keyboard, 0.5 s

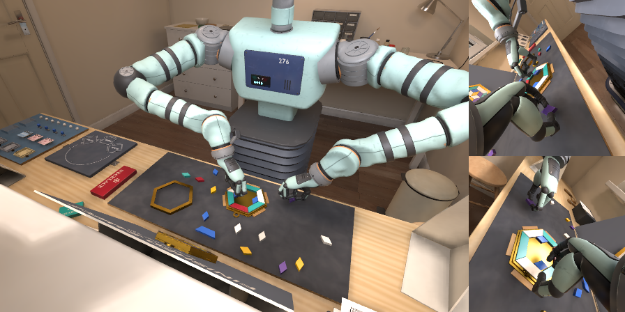R 7 515 532, -5 100 7, 55 8 -83, 15, tips 14 20 90, 14 58 92, 5 37 62. L 172 525 502, -3 100 0, 100 3 -8, 6, tips 16 -26 90, 16 -51 91, 5 -38 52. Base. Camera 543, 1 59 81, 100 -1 0

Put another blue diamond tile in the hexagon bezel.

R> a25 r33 w38 k2 q15 l2 L> a42 r25 w11 q27 x6
